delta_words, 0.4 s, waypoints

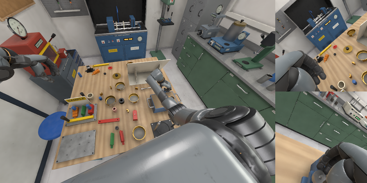R 250 689 523, -2 100 1, 99 2 -14, 35, tips 17 21 123, 26 73 124, 6 72 124, -13 40 67. L -389 301 304, 0 100 1, 13 1 -99, 26, tips 16 -25 124, 25 -68 124, 6 -68 125, -13 -40 67. Base. Head -22 54. Camera 1647, 0 81 59, 100 0 0

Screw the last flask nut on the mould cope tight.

R right 1 ccw 33 close 16t500510500i499491500m500490500r500500500 L away 1 open 1t500500500i500500500m500500500r500500500 B500500500
